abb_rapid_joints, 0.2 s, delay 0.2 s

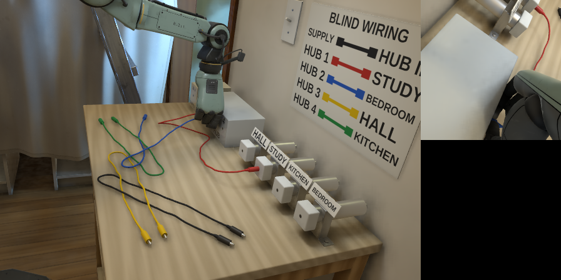R joints -8 40 37 -5 -81 105, 694 95 882, 2 52 -86, -12 -85 -52, 0, tips 20 45 127, 25 67 130, 8 54 76, -14 52 67. Torso joints 827. Base. Camera 314 -866 1315, 35 83 -44, 94 -34 11
MoveAbsJ [-7.8,39.8,37.3,-5.2,-81.3,104.9], vmax, fine, tool0;
g_MoveTo 0.0;
Set_thumb [19.9,44.7,127.1];
Set_index [24.6,67.2,130.3];
Set_middle [8.0,54.2,75.5];
Set_ring [-13.8,51.7,67.0];
Set_torso [827.1];
Set_base [0.0,0.0,0.0];

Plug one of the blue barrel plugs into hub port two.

MoveAbsJ [-7.9,38.8,39.8,-5.2,-82.0,104.6], vmax, fine, tool0;
Set_thumb [24.6,62.6,117.2];
Set_index [28.7,48.1,118.3];
Set_middle [8.0,53.8,75.9];
Set_ring [-13.8,51.8,67.0];
Set_base [0.4,0.0,0.0];
